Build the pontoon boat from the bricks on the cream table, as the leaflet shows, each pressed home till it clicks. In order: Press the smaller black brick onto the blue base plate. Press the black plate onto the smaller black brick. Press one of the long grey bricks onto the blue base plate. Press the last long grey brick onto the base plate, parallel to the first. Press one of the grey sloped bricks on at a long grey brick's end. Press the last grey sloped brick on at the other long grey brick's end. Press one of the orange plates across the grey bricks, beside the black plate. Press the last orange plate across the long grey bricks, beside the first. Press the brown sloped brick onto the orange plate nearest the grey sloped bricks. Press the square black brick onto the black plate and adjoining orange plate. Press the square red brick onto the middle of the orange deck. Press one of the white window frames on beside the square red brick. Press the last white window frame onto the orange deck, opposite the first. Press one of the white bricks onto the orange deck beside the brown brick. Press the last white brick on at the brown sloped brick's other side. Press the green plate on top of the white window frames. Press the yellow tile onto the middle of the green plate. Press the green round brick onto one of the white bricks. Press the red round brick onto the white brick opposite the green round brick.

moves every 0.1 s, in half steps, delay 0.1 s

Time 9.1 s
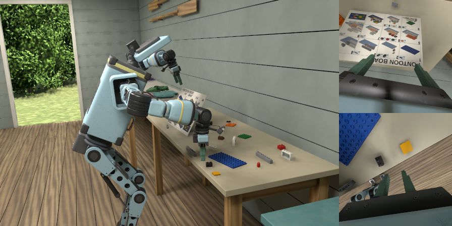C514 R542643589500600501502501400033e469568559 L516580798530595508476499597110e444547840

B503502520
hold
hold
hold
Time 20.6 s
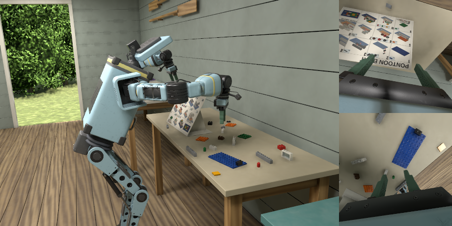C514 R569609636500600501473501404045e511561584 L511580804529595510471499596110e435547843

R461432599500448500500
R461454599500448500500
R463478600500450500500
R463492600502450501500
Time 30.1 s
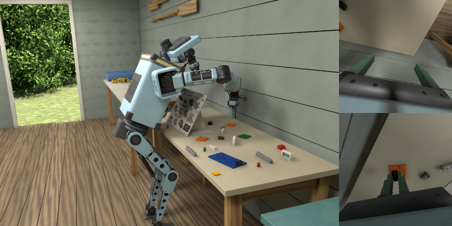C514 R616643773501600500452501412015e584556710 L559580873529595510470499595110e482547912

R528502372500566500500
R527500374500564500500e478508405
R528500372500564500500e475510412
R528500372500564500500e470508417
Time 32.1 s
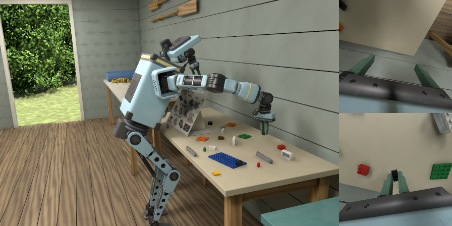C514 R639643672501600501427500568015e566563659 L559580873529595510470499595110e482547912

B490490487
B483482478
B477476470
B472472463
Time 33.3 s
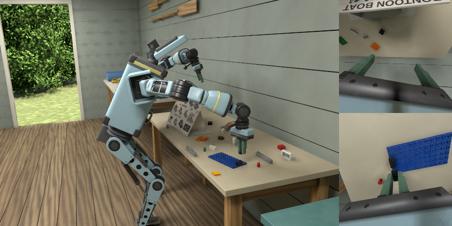C514 R588643599501600501446500584015e515563605 L560580813531595503495499600110e496547870

hold
hold
hold
hold
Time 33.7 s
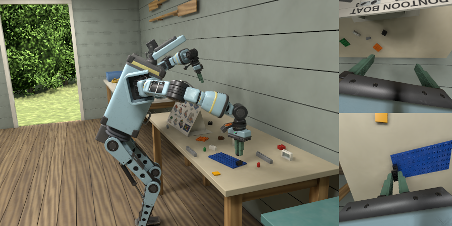C514 R585643596501600500447500585015e512563603 L561581811531595502496499600110e497547868

hold
hold
hold
R500512502
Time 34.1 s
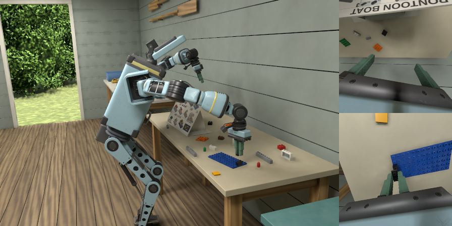C514 R585643596501600500447500585015e512563603 L561580811531595502496499600110e497547868

R498524506500498500500
R500532506
R500532504
R500524502
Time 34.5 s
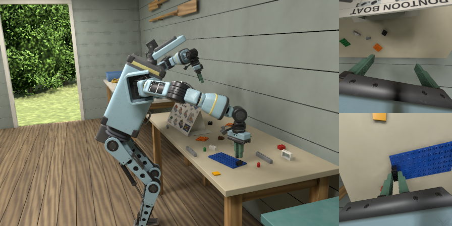C514 R585647597501600500446500584015e513564603 L561580811531595502496499600110e497547868

R500514500
hold
hold
hold
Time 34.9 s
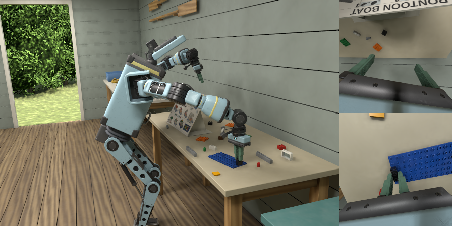C514 R585650597501600500446500584015e513566604 L561580811531595502496499600110e497547868

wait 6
R500500500500500502500
R500498500502500504500
R502498498
R504498496
R502502496
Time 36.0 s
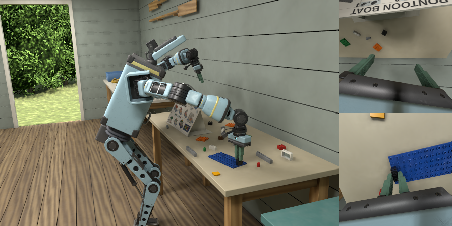C514 R585650597499600501446499584015e514566605 L561580811531595502496499600110e497547868

R498506498
R498514500
R500522500
R500528500
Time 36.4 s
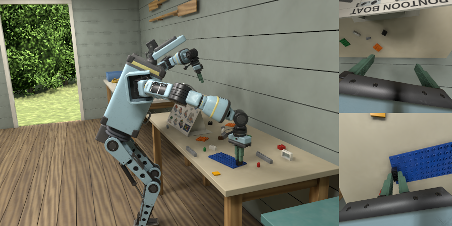C514 R586651596499600501446499584015e515567605 L561580811531595502496499600110e497547868

R498536500
R498538500
hold
hold
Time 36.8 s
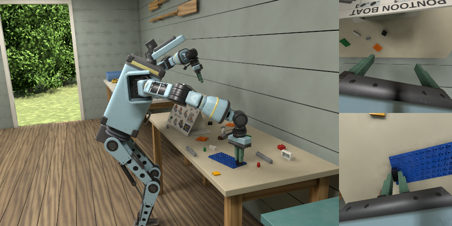C514 R586652596500600501446499584015e515568606 L560580811531595502496499600110e497547868

R498520500
R500506500500500500510
R500504500
hold
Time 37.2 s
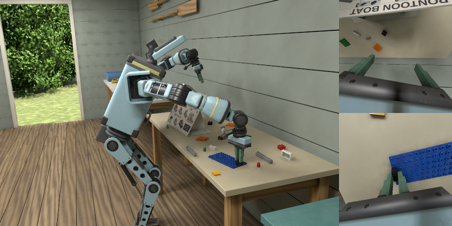C514 R586652596500600501446499584021e515567605 L561581811530595502496499600110e497547868

hold
R500494502
R500476500
R496458504500498500509
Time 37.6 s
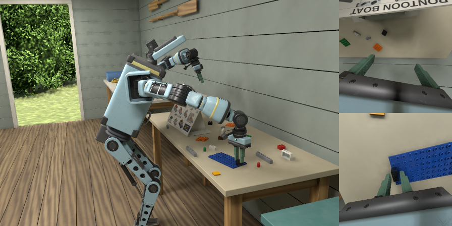C514 R586651597500600501446499584025e515567605 L561580811531595502496499600110e497547868

R477464519500486500500
R454484540500470500500
R434496559500454500500
R417500573502444500500
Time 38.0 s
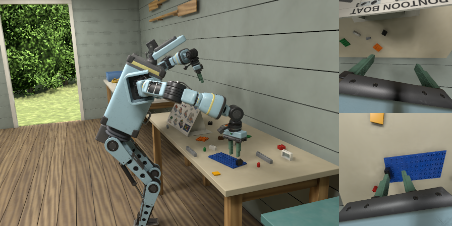C514 R579645602500600501434500575034e508563600 L561580811531595502496499600110e497547868

R409500580502440502500
R407500582500438502500
R409500582500438500500
R407502582502438500500
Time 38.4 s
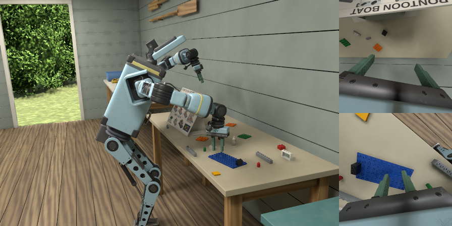C514 R560645619500600500408500539034e493563593 L561580811531595502496499600110e497547868

R407502582502438502500
R409502580500438502500
R411500580500440502500
R415500575502444502500
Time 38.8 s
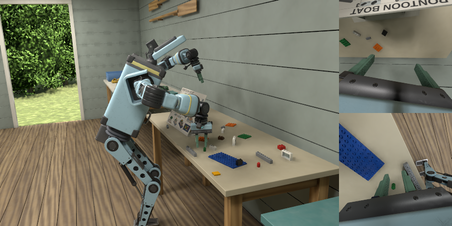C514 R540645636501600500400501494034e483566590 L561580811531595502496499600110e497547868

R438500552502460500500
R463502531500476500500
R485502513500490502500
hold
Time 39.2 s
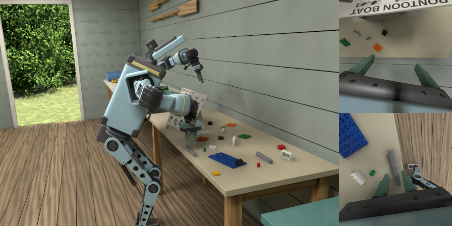C514 R528645646500600500405501468034e480567589 L561580811531595502496499600110e497547868

R500500500
hold
R500502500
R500516500
R500532500
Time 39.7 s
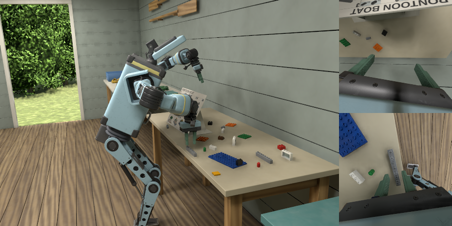C514 R528645646500600501405500468034e481567589 L561580811531595502496499600110e497547868

R500544500
R500546498500500500483
R498534498
R498520500
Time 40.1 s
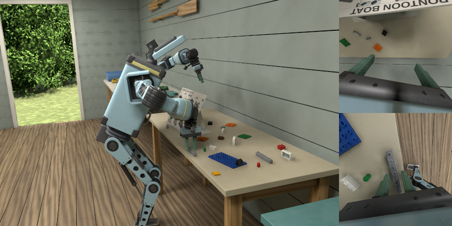C514 R528654646499600501405499468024e484568590 L561580811531595502496499600110e497547868

hold
hold
hold
R500500500500500498483
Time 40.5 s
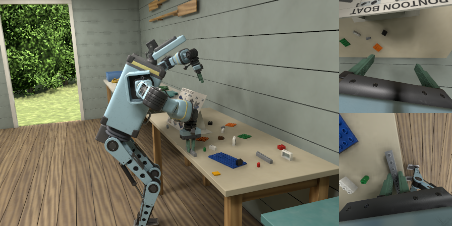C514 R528656646499600501405500468017e485568590 L561580811531595502496499600110e497547868

hold
R500500500
hold
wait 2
R510468490500498500500
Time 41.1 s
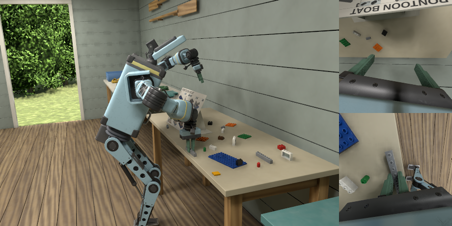C514 R528656646500600501405501468014e485568590 L561580811531595502496499600110e497547868

R523440479500496500500
R548434458502492500500
R571448435500488500500
R585470421500486502500
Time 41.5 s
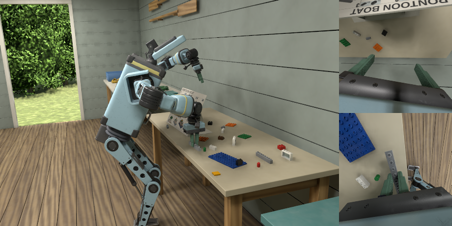C514 R535645639500600502407501464014e480567589 L561580811531595502496499600110e497547868

R589490418500486500500
R589500418500486500500
R587504419498484500500
R585514421498484500500
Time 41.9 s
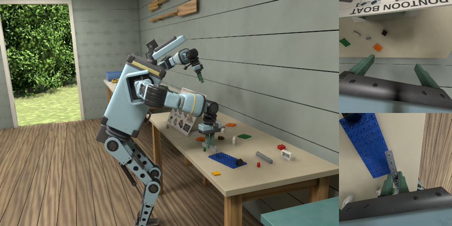C514 R555642622499600502411500454014e486566590 L561580811531595502496499600110e497547868

R579526427498486498500
R556540448
R529548471498496498500e535506515
R510538488
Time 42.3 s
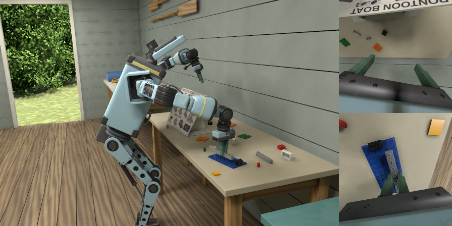C514 R569649609499600502415500447014e497566594 L561580811531595502496499600110e497547868

R504520496500498500500
R498510500
hold
hold
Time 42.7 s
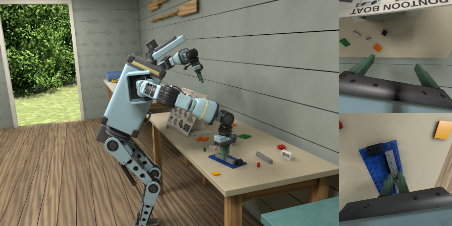C514 R570653608499600502416500446014e500567596 L561580811531595502496499600110e497547868

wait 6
R504502500500500498500
R506502500
R504504500
R502506498
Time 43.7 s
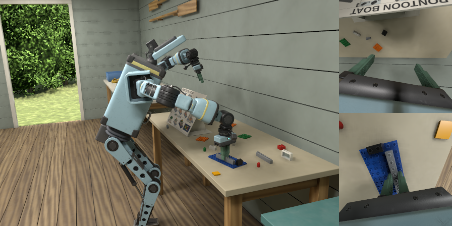C514 R570653608500600502416501446014e500567596 L561580811531595502496499600110e497547868

R500512498
R500520500
R498530500
R498538500
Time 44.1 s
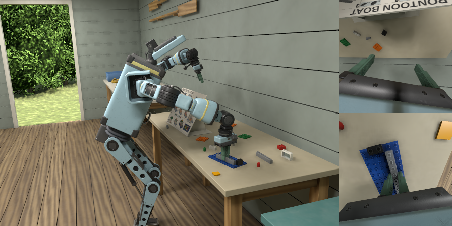C514 R571654608500600502416501446014e501567596 L560580811531595502496499600110e497547868

R498534500
hold
hold
R498520500
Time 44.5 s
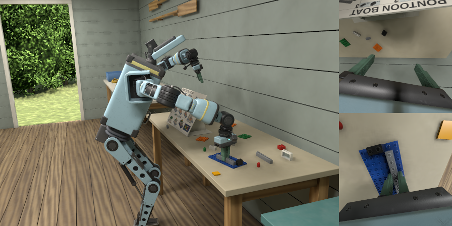C514 R571655608500600501416501446014e501568596 L560580811531595502496499600110e497547868

R500506500500500500510
R500502500
hold
hold
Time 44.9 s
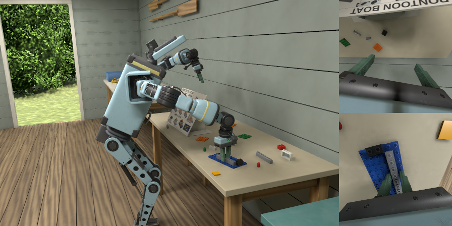C514 R571655608500600501416501446024e501568596 L561580810530595502496499600110e497547868

R500494502
R500470500500504500500
R502446496500512500509
R502446490500532500500
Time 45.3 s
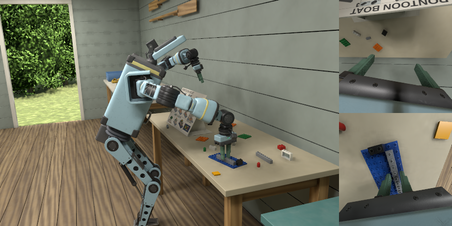C514 R571651608501600501414501448024e500567596 L561580811531595502496499600110e497547868

R503462484500550502500
R503482484500548502500
R502496490500532500500
R500502494500516500500
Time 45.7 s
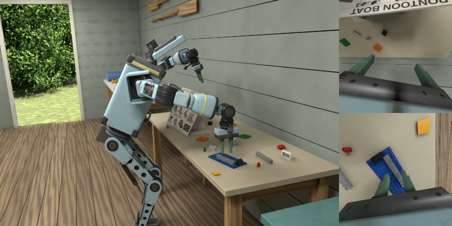C514 R571644605500600501403500477033e498565595 L561580811531595502496499600110e497547868

R500500498
hold
hold
B501500501
B508497505
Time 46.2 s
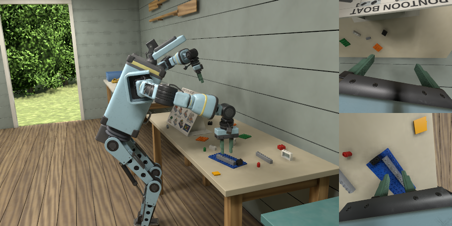C514 R571644605500600501402500481033e498565595 L561580811531595502496499600110e497547868

B521491512
B536485520
B547481527
B552479530
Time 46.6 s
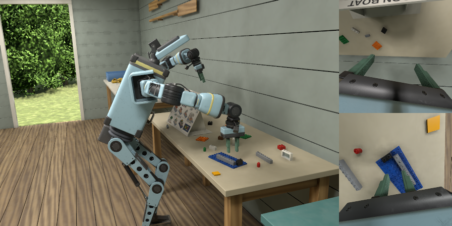C514 R583643606501600501403501478033e510565593 L565580812531595503493499600110e500547867

B551480529
B544483525
B532487519
B517493510
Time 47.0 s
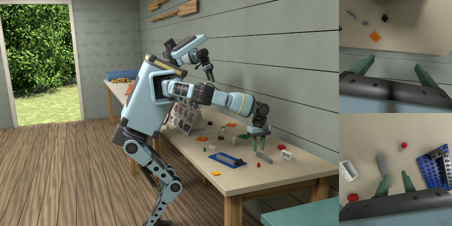C514 R616644611500600501405500469033e544565592 L582580814530595506485499599110e511547864

hold
hold
hold
hold
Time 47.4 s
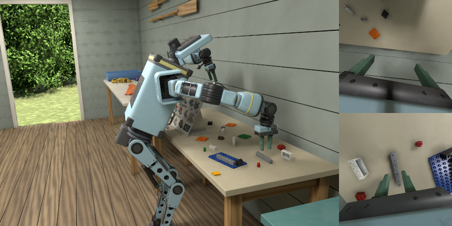C514 R622644613500600501405500468033e551565593 L584580815530595506483499599110e513547863

hold
hold
hold
R500518502500502500500
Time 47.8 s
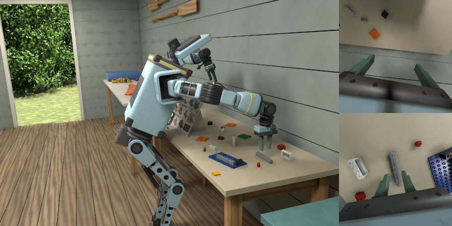C514 R622644613500600501405500468033e551565593 L584580815530595506483499599110e513547863

R499538504
R499550508500504500500
R501550508498504500483
R499538504
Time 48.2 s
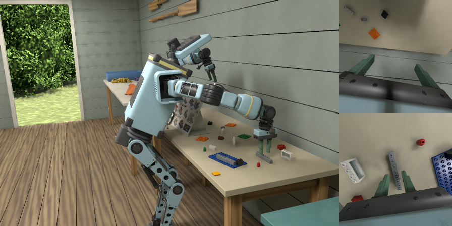C514 R622650614500600501405500469033e552567594 L584580815530595506483499599110e513547863

R500522502
R500508500
hold
hold
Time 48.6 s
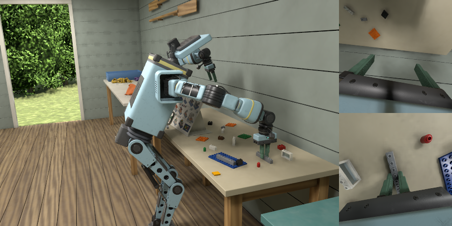C514 R622656614500600500405500470016e554569595 L584580815530595506483499599110e513547863

R500500500500500500484
hold
hold
hold
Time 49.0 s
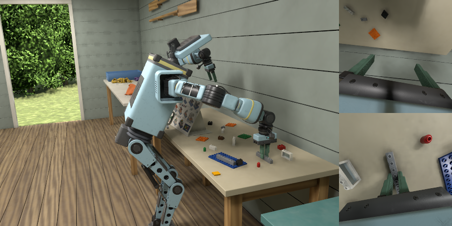C514 R622656614500600500405500470014e554569595 L584580815530595506483499599110e513547863

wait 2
R494468501
R484438501500498500500
R453432502500490500500
R418448502500484500500
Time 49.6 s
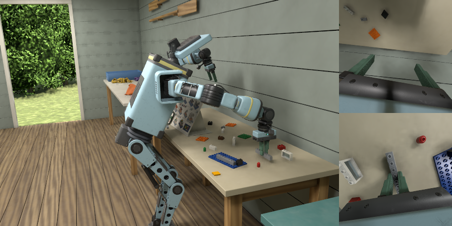C514 R621649614500600500405500470014e551567593 L584580815530595506483499599110e513547863

R392470501502480500500
R382492503502478502500
R382510503502478502500
R390524503502480502500
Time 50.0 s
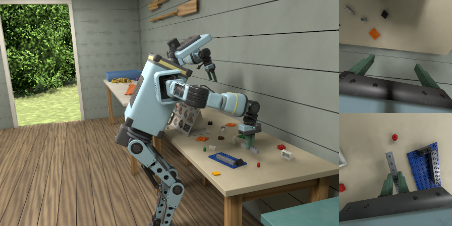C514 R600642614501600500410501457014e531567583 L584580815530595506483499599110e513547863

R420540502500486500500
R455548500500492500500e472508497
R482540501e494506501
R496522499e502504500
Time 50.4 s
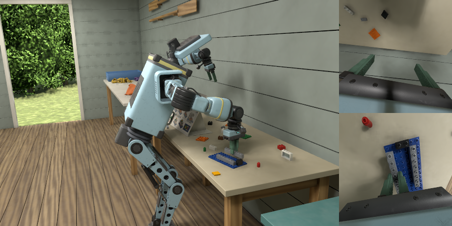C514 R582650615501600501415501447014e518568580 L584580815530595506483499599110e513547863

hold
R498504500
hold
R500500500
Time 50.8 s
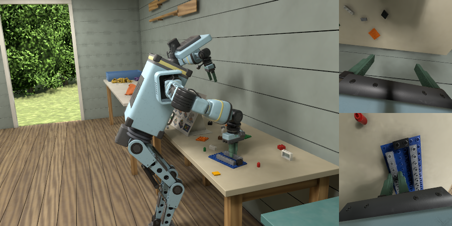C514 R582652615500600501415501447014e518569581 L584580815530595506483499599110e513547863

hold
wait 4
R496500497500498500500
R495500495
R495502493
